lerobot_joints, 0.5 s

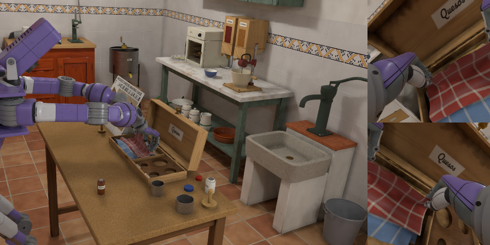R joints 118 20 -111 62 68 -46 57, 703 -103 62, 0 0 -100, 100 1 0, 0, tips 15 42 124, 22 50 126, 5 46 125, -13 47 122. L joints 109 18 -93 58 58 -55 51, 710 86 66, 0 0 -100, -100 0 0, 0, tips 11 -42 124, 22 -48 125, 8 -52 128, -13 -47 122. Torso joints 413. Base. Camera -56 -1684 877, 48 80 -35, 87 -49 8
{"right_j1.pos": 117.6, "right_j2.pos": 20.4, "right_j3.pos": -110.9, "right_j4.pos": 62.3, "right_j5.pos": 68.2, "right_j6.pos": -46.3, "right_j7.pos": 57.0, "right_grip.pos": 0, "right_thumb_x.pos": 15.4, "right_thumb_y.pos": 41.9, "right_thumb_z.pos": 124.1, "right_index_x.pos": 22.1, "right_index_y.pos": 50.0, "right_index_z.pos": 125.6, "right_middle_x.pos": 5.1, "right_middle_y.pos": 46.3, "right_middle_z.pos": 125.2, "right_ring_x.pos": -12.8, "right_ring_y.pos": 46.9, "right_ring_z.pos": 121.7, "left_j1.pos": 109.2, "left_j2.pos": 18.3, "left_j3.pos": -93.1, "left_j4.pos": 58.0, "left_j5.pos": 57.9, "left_j6.pos": -54.7, "left_j7.pos": 51.1, "left_grip.pos": 0, "left_thumb_x.pos": 11.2, "left_thumb_y.pos": -42.5, "left_thumb_z.pos": 123.8, "left_index_x.pos": 21.6, "left_index_y.pos": -48.2, "left_index_z.pos": 125.0, "left_middle_x.pos": 7.9, "left_middle_y.pos": -52.3, "left_middle_z.pos": 128.0, "left_ring_x.pos": -12.7, "left_ring_y.pos": -46.5, "left_ring_z.pos": 122.0, "t1.pos": 412.5, "forward.pos": 0.0, "left.pos": 0.0, "turn_left.pos": 0.0}

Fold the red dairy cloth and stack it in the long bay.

{"right_j1.pos": 117.6, "right_j2.pos": 20.7, "right_j3.pos": -110.9, "right_j4.pos": 62.8, "right_j5.pos": 67.7, "right_j6.pos": -46.3, "right_j7.pos": 57.6, "right_grip.pos": 0, "right_thumb_x.pos": 19.1, "right_thumb_y.pos": 73.2, "right_thumb_z.pos": 108.0, "right_index_x.pos": 18.3, "right_index_y.pos": 28.7, "right_index_z.pos": 115.4, "right_middle_x.pos": 4.9, "right_middle_y.pos": 37.6, "right_middle_z.pos": 120.1, "right_ring_x.pos": -12.8, "right_ring_y.pos": 47.6, "right_ring_z.pos": 121.7, "left_j1.pos": 109.1, "left_j2.pos": 18.6, "left_j3.pos": -93.0, "left_j4.pos": 58.5, "left_j5.pos": 57.4, "left_j6.pos": -54.7, "left_j7.pos": 51.5, "left_grip.pos": 0, "left_thumb_x.pos": 19.6, "left_thumb_y.pos": -74.5, "left_thumb_z.pos": 107.8, "left_index_x.pos": 18.9, "left_index_y.pos": -29.4, "left_index_z.pos": 115.0, "left_middle_x.pos": 4.7, "left_middle_y.pos": -36.9, "left_middle_z.pos": 119.6, "left_ring_x.pos": -12.7, "left_ring_y.pos": -46.5, "left_ring_z.pos": 122.0, "t1.pos": 412.6, "forward.pos": 0.0, "left.pos": -0.2, "turn_left.pos": 0.0}
